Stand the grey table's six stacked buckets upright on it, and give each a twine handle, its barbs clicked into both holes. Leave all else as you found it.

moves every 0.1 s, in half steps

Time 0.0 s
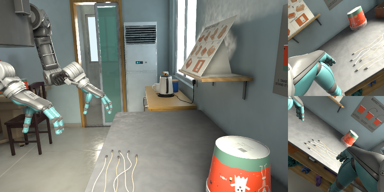C512 R410558407499600501600501502096t515488623i521606624m504606625r487607622e298503386 L439565477500600500400500498096t515512623i521394624m504394625r487393622e358529548

hold
R509494506502500499500 L502496503499500498500
R525486515502500496500 L506492508498500497500
R547474526506498494500 L513484515496502493500
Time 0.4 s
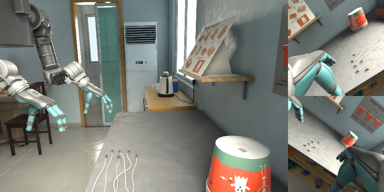C512 R413556409501600502600499503096t515488623i521606624m504606625r487607622e299504387 L440564478502600499400502498096t515512623i521394624m504394625r487393622e357529549

R567464539507498493500 L519474521492502491500
R580456547508498490500 L522470526490502490500
R582454550509498489500 L523470528492502488500
R582454550509498489500 L523470528492502488500
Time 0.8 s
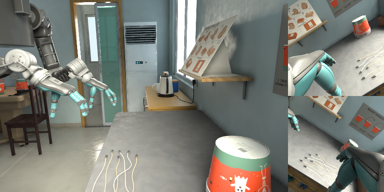C512 R430547420508599508600491504096t515488623i521606624m504606625r487607622e315517389 L445558483510599492400510500096t515512623i521394624m504394625r487393622e357528555

R584454549509496489500 L525468526490504490500
R584454549511496488500 L523468528490504490500
R583454548511498488500 L523470528492502488500
R583454548509498489500 L522470526490502490500
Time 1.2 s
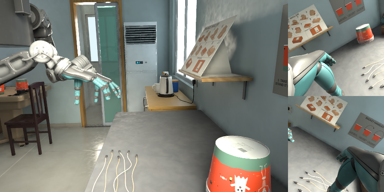C512 R449537430517597516598483505096t515488623i521606624m504606625r487607622e335526394 L450551489517597485402518501096t515512623i521394624m504394625r487393622e357526562

R584454549509498489500e599518510 L523470528490502490500
R584454549509498489500e598508499 L523470528492502488500
R583454548509498489500 L522472526492502488500
R582454550511496488500e592498508 L521470527490502490500
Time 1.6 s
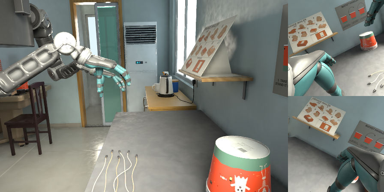C512 R468527442524594523597475505096t515488623i521606624m504606625r487607622e356529397 L455544494525594479403526501096t515512623i521394624m504394625r487393622e356524569

R582454550511496488500e592490500 L522470529490504490500
R584454545509498489500e588486508 L524470525489504488500
R582454550511498488500e588478505 L525470526489502488500
R582454550511498488500e585474505 L522472529490502490500
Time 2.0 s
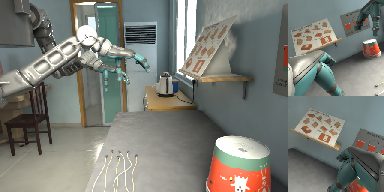C512 R486517453531590530594466505096t515488623i521606624m504606625r487607622e376525398 L461537500532590471406534501096t515512623i521394624m504394625r487393622e356521575

R583454548509498489500e586468502 L522470526492502488500
R581454549509498489500e580466508 L523470528492502488500
R580454547511498488500e577460506 L523472528490502490500
R569462541509498489500e560466510 L518476524492502491500
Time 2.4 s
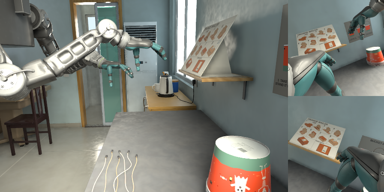C512 R504507463537585537591458504096t515488623i521606624m504606625r487607622e394518399 L466531506539585465409542500096t515512623i521394624m504394625r487393622e356518581

R551474528506498491500e544472509 L513482515496502493500
R527486518e526482502 L508492509498502497500
R511494505
L500500500499500498500
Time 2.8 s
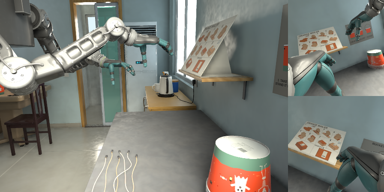C512 R510504466539584538590456504096t515488623i521606624m504606625r487607622e401513400 L468529507541584463410544500096t515512623i521394624m504394625r487393622e357516583

hold
hold
B503500497
B510500489
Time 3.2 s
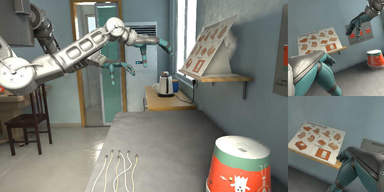C512 R510505465540583538590456503096t515488623i521606624m504606625r487607622e401513400 L468529506541583462410544501096t515512623i521394624m504394625r487393622e357516583

B521500478
B532500467
B542501458
B550503449
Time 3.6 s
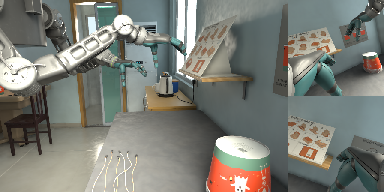C512 R523505447544583534589456494096t515488623i521606624m504606625r487607622e406514395 L486529493537583458411544510096t515512623i521394624m504394625r487393622e380516581

L503498501 B556506442
B561509437
B564511435
B565515433
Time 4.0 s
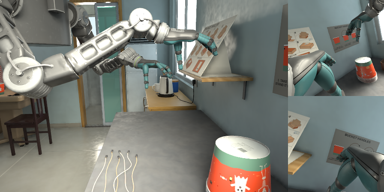C512 R542504417549583525587456477096t515488623i521606624m504606625r487607622e417514387 L515529468528583452415544527096t515512623i521394624m504394625r487393622e425516575

B564519433
B560521436
B554522440
B548521446
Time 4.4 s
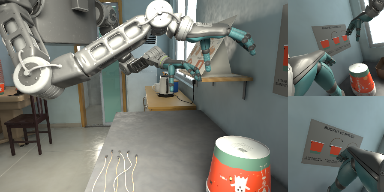C512 R554504391553583516581456462096t515488623i521606624m504606625r487607622e427514383 L536529447519583448420544541096t515512623i521394624m504394625r487393622e472516565

B540520453
B531518462
B522514473
B513509484
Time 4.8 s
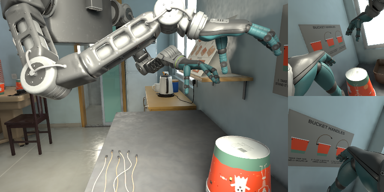C512 R560504374554583509576456452096t515488623i521606624m504606625r487607622e432514382 L549529432513583446426544551096t515512623i521394624m504394625r487393622e498516557

B505503493
hold
hold
hold
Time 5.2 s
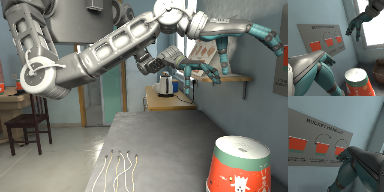C512 R560505373554583509576456452096t515488623i521606624m504606625r487607622e432514381 L548529431512583446427544551096t515512623i521394624m504394625r487393622e501516557

hold
hold
hold
hold
R500504500 L500504500
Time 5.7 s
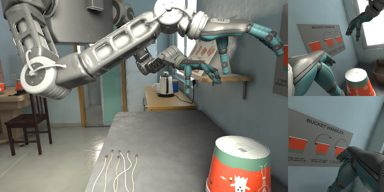C512 R560505373554583509576456452096t515488623i521606624m504606625r487607622e433514382 L549529431512583446427544551096t515512623i521394624m504394625r487393622e501516557

R500512500e500512500 L500512500e500512500
R500524500e500524500 L500522500e500524500
R500534500e502534499 L500532500e502534499
R500540500e500540500 L500542500e500540500
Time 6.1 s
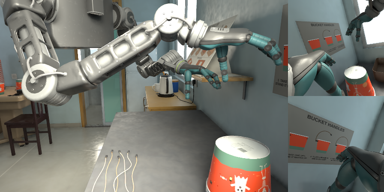C512 R560511373554583509576456452096t515488623i521606624m504606625r487607622e432518382 L549535431512583446427544551096t515512623i521394624m504394625r487393622e501521556

R500550500e497546502 L500552500e496544501
R500550500e497544502 L500550500e496544501
R500544500e498542501 L500544500e498542501
R500540500e500542500 L500540500e500540500
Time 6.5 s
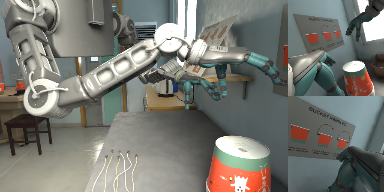C512 R560520373554583509576456452096t515488623i521606624m504606625r487607622e432528382 L549544431512583446427544551096t515512623i521394624m504394625r487393622e500530557

R500542500e500542500 L500540500e500540500
R500542500e500542500 L500542500e500542500
R500542500e500542500 L500542500e500542500
R500540500e500542500 L500540500e500542500
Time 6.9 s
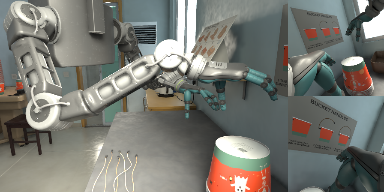C512 R560530373554583509576456452096t515488623i521606624m504606625r487607622e432537382 L549555431512583446427544551096t515512623i521394624m504394625r487393622e500539557

R500540500e500542500 L500538500e500540500
R500540500e500540500 L500540500e500540500
R500540500e499540498 L500540500e500540500
R500540500e499540498 L500540500e500540500
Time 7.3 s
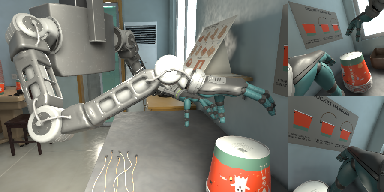C512 R560539373554583509576456452096t515488623i521606624m504606625r487607622e432546382 L549563431512583446427544551096t515512623i521394624m504394625r487393622e500548557

R500540500e500540500 L500540500e500540500
R500538500e500540500 L500538500e500540500
R500538500e500540500 L500538500e502540499
R500538500e500540500 L500538500e502540499
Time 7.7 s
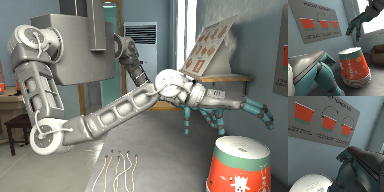C512 R560548373554583509576456452096t515488623i521606624m504606625r487607622e432554382 L549572431512583446427544551096t515512623i521394624m504394625r487393622e500557557

R500534500e502540499 L500536500e503540501
R500526500e503534498 L500526500e506536501
R500514500e503520498 L500512500e504520499
hold
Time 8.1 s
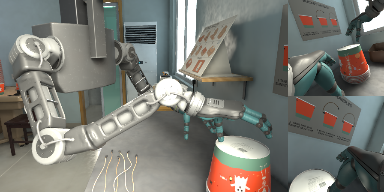C512 R560552373554583509576456452096t515488623i521606624m504606625r487607622e433561381 L548576431512583446427544551096t515512623i521394624m504394625r487393622e501564557

hold
hold
hold
hold
R500500500e497494485
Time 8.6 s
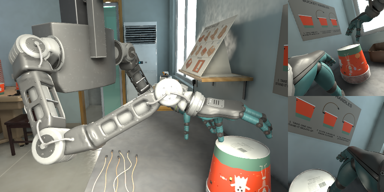C512 R560552373554583509576456452096t515488623i521606624m504606625r487607622e433561381 L549576431512583446427544551096t515512623i521394624m504394625r487393622e501564557

Re490480461
R500498500e488466443
R500498500e487460441
Re489458445 L500502500
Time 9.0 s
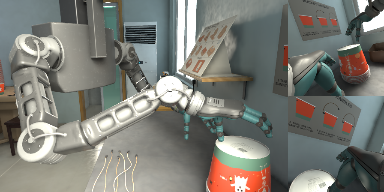C512 R560552374554583509576456452096t515488623i521606624m504606625r487607622e430555371 L549576431512583446427544551096t515512623i521394624m504394625r487393622e501564557

Re491458448
hold
Re498488487
hold
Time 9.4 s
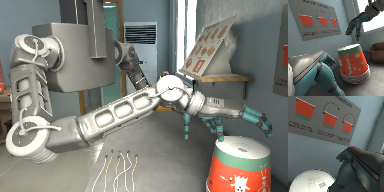C512 R560552374554584509576456452096t515488623i521606624m504606625r487607622e429549364 L548577431512583446427544551096t515512623i521394624m504394625r487393622e501564557

hold
hold
R490504485 L509502489
R475510471 L520504477
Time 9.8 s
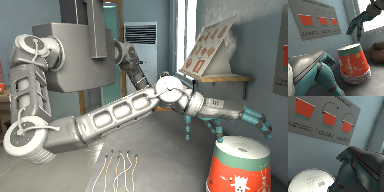C512 R558553372554584509576456452096t515488623i521606624m504606625r487607622e428549363 L550577430512583446427544551096t515512623i521394624m504394625r487393622e501564556

R463520455 L534506458
R459536450 L548510446
R472560466 L561512437
R490578485 L570516436
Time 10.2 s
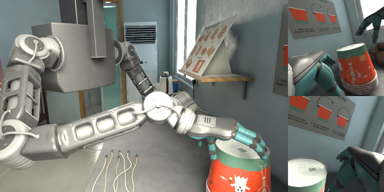C512 R551561363554584509576456452096t515488623i521606624m504606625r487607622e418550361 L559579419512583446427544552096t515512623i521394624m504394625r487393622e508566544

R501590502502502499500 L574516435
R504590507e495528528 L571516437
R507574510 L555514441
R510552515 L533512449
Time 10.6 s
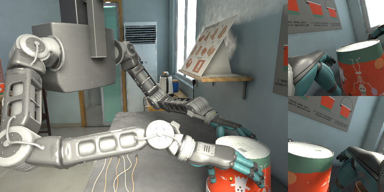C512 R553580365555583509575456451096t515488623i521606624m504606625r487607622e417556366 L574583404512583446427544552096t515512623i521394624m504394625r487393622e515564528

R512532521 L514508459500500500500
R513520523 L502504467
R511510517 L498502475
R508504512 L496502483
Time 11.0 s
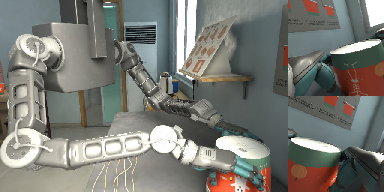C512 R555584369555583509575456451096t515488623i521606624m504606625r487607622e419559370 L575583398512583446427544552096t515512623i521394624m504394625r487393622e516563520

R504502507 L496500491
L497500495
hold
Rt502501500i502499500 Lt502499500i502500500
hold
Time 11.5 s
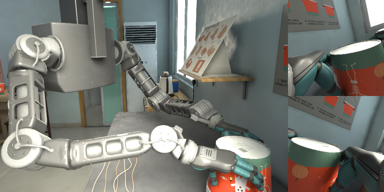C512 R555584369555583509575456451096t514487623i520606624m504606625r487607622e420559371 L575583397512583446426544551096t514513623i520394624m504394625r487393622e516563519

Li503500500 B500500502
Ri503500501 Lt503499501 B499499504
Rt502501501 B499499506
Rt503501501i503499501 Lt503499501 B499499509
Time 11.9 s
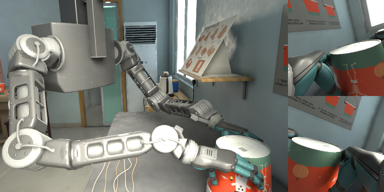C512 R556584370555583509575456451096t514487623i521607623m504606625r487607622e420559371 L576583398513583446426544551096t514513623i521394624m504394625r487393622e515563520

Li502501500 B499499511
Ri502497501 B498499513
B498499515
Rt503502501i502497501 Lt503498501 B498499516
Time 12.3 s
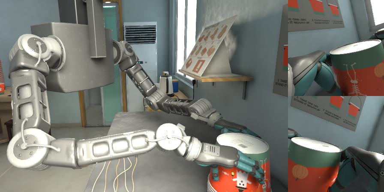C512 R559584374554583511577456454096t515487623i521607624m504606625r487607622e424559371 L578583403514583447424544548096t515513623i521395624m504394625r487393622e512563523

B498499516
Rt503502501i502497501 B498499517
Li501502501 B498499517
Lt503498501i501504501 B498498516
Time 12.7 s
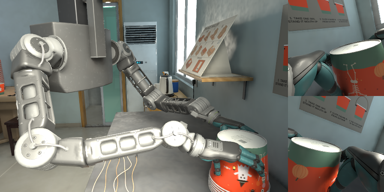C512 R563584382554583514580456458096t515487623i521606624m504606625r487607622e428559371 L580583412517583448422544544096t515513623i521394624m504394625r487393622e509563528

Rt503503501i502496501 Li501506502 B498498514
Ri502495501 Li501508502 B498499513
Ri502494502 Lt503497501i501509503 B498500511
Ri502493502 Li501509503 B499500509
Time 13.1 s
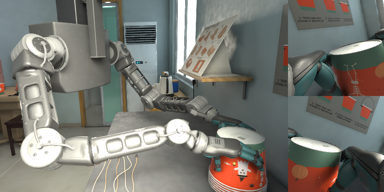C512 R566584388553583516581456461096t515486622i521604624m504606625r487607622e431559371 L582583418520583448420544541096t515514622i521398625m504394625r487393622e506563531

Rt504504501i501492502 Li501509503 B499499506
Ri501492502 Lt503494502i501507501 B499499504
Rt504506502i501492502
Rt504507502i501491502 Lt502493502i501504500 B500500502
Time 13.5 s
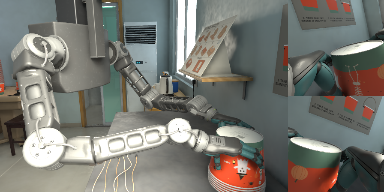C512 R566584389553583517582456463096t514485622i521602625m504606625r487607622e432559371 L582583420520583448419544539096t516515622i520402627m504394625r487393622e505563532

Ri501490502 Lt501492503i501501500 B500500504
Rt505508503i501490503 Li502498499 B499500507
Rt505509503i501490503 Lt502492503i502496499 B498500510
Ri502491502 Lt502492502i502495498 B498499512
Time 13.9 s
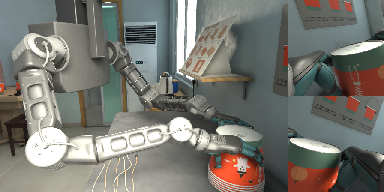C512 R568584392552583518582456464096t514485622i520601626m504606625r487607622e434559371 L583583423521583449419544538096t515513623i520402626m504394625r487393622e503563534

Rt506509502 Lt502492502i502494498 B498499513
Li502494498 B498499515
R501502512500498500500t505507502 Li502494498 B498499516
Rt505505501 Li502495498 B498499516
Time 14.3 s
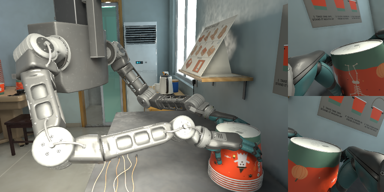C512 R570584398551583520584456468096t515487622i521602625m504606625r487607622e438559371 L584583431523584450417544535096t515510623i521397625m504394625r487393622e500563537

Lt502496502i502495498 B498499516
Lt503497502 B497499517
Lt503498501i502495498 B497499516
B498499514
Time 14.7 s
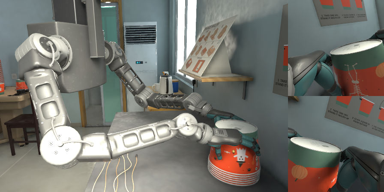C512 R573584406550583523585456472096t515488622i521602625m504606625r487607622e442559372 L585583439526584451415544531096t514510624i521395624m504394625r487393622e496563541

Lt503499500 B498499513
B499500511
Lt503499500i503495498 B499500509
Lt504499501 B499499506
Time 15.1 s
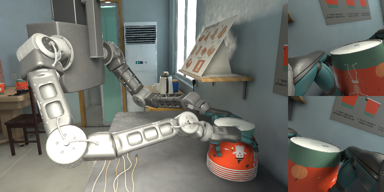C512 R574584411549583524586456475096t515488622i521602625m504606625r487607622e445559373 L586583444527584452415544528096t514510623i521395624m504394625r487393622e493563544

Lt504500501 B499499503
B500500501
Li502497499 B500501502
Rt503504501 B499500505
